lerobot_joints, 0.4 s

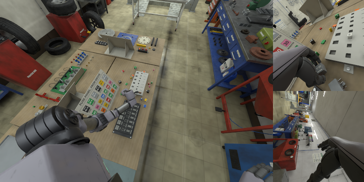R joints -11 52 135 154 46 -163, 509 -376 1269, 72 -62 -30, 67 53 52, 96, tips 15 -12 123, 26 105 124, 5 106 125, -16 106 122, -40 102 103. L joints 2 10 70 -28 -70 93, 404 460 874, 0 0 -100, -11 -99 0, 40, tips 15 -19 124, 23 -74 125, 5 -74 125, -11 -40 66, -27 -37 59. Torso joints 667. Base. Camera 201 51 1763, 31 38 -87, 78 -63 0
{"right_j1.pos": -11.4, "right_j2.pos": 51.5, "right_j3.pos": 134.7, "right_j4.pos": 154.2, "right_j5.pos": 46.1, "right_j6.pos": -163.0, "right_grip.pos": 100, "right_thumb_x.pos": 15.0, "right_thumb_y.pos": -12.1, "right_thumb_z.pos": 123.1, "right_index_x.pos": 25.9, "right_index_y.pos": 105.4, "right_index_z.pos": 124.4, "right_middle_x.pos": 5.0, "right_middle_y.pos": 106.4, "right_middle_z.pos": 125.3, "right_ring_x.pos": -16.1, "right_ring_y.pos": 106.2, "right_ring_z.pos": 121.7, "right_little_x.pos": -39.7, "right_little_y.pos": 102.0, "right_little_z.pos": 103.2, "left_j1.pos": 2.3, "left_j2.pos": 10.3, "left_j3.pos": 69.8, "left_j4.pos": -28.0, "left_j5.pos": -70.1, "left_j6.pos": 92.6, "left_grip.pos": 41, "left_thumb_x.pos": 15.2, "left_thumb_y.pos": -19.5, "left_thumb_z.pos": 124.1, "left_index_x.pos": 22.9, "left_index_y.pos": -74.1, "left_index_z.pos": 124.9, "left_middle_x.pos": 5.0, "left_middle_y.pos": -74.2, "left_middle_z.pos": 124.9, "left_ring_x.pos": -11.3, "left_ring_y.pos": -40.5, "left_ring_z.pos": 66.0, "left_little_x.pos": -27.0, "left_little_y.pos": -37.3, "left_little_z.pos": 59.0, "t1.pos": 667.4, "forward.pos": 0.0, "left.pos": 0.0, "turn_left.pos": 0.0}

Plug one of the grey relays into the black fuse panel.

{"right_j1.pos": -11.4, "right_j2.pos": 51.5, "right_j3.pos": 134.7, "right_j4.pos": 154.2, "right_j5.pos": 46.1, "right_j6.pos": -163.0, "right_grip.pos": 100, "right_thumb_x.pos": 15.0, "right_thumb_y.pos": -12.0, "right_thumb_z.pos": 123.1, "right_index_x.pos": 25.9, "right_index_y.pos": 105.4, "right_index_z.pos": 124.4, "right_middle_x.pos": 5.0, "right_middle_y.pos": 106.3, "right_middle_z.pos": 125.3, "right_ring_x.pos": -16.1, "right_ring_y.pos": 106.2, "right_ring_z.pos": 121.8, "right_little_x.pos": -39.7, "right_little_y.pos": 102.0, "right_little_z.pos": 103.2, "left_j1.pos": 2.4, "left_j2.pos": 10.3, "left_j3.pos": 69.6, "left_j4.pos": -28.1, "left_j5.pos": -69.8, "left_j6.pos": 92.7, "left_grip.pos": 33, "left_thumb_x.pos": 15.2, "left_thumb_y.pos": -24.5, "left_thumb_z.pos": 124.1, "left_index_x.pos": 22.9, "left_index_y.pos": -70.1, "left_index_z.pos": 124.9, "left_middle_x.pos": 5.0, "left_middle_y.pos": -70.2, "left_middle_z.pos": 124.9, "left_ring_x.pos": -11.4, "left_ring_y.pos": -40.3, "left_ring_z.pos": 65.3, "left_little_x.pos": -27.3, "left_little_y.pos": -37.2, "left_little_z.pos": 59.1, "t1.pos": 667.4, "forward.pos": 0.0, "left.pos": 0.0, "turn_left.pos": 0.0}
